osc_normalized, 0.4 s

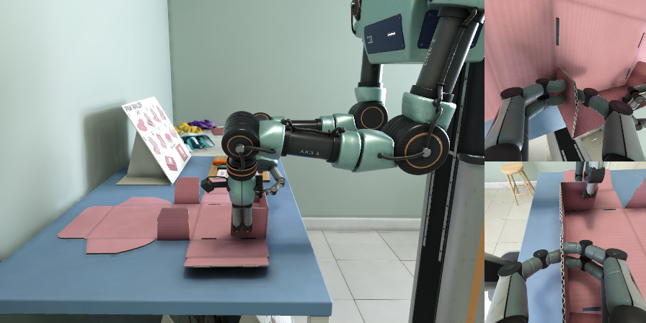R 389 -25 57, 0 77 -64, 100 1 2, 0, tips 0 -10 128, 12 5 129, -12 6 130. L 439 114 41, 0 -40 -92, 1 -92 40, 2, tips 0 12 130, 12 -7 131, -12 -8 131. Base. Camera 434 872 373, 1 -97 -24, -100 -1 0

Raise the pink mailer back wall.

[0.001, 0.001, -0.002, 0.000, 0.000, 0.000, 1.00, 0.000, 0.000, 0.000, 0.000, 0.000, 0.000, 0.000, 0.000, 0.000, 0.005, -0.002, 0.009, 0.000, 0.000, 0.000, 0.87, 0.000, 0.084, 0.048, 0.000, -0.050, 0.005, 0.000, -0.055, 0.011, 0.000, 0.000, 0.000]
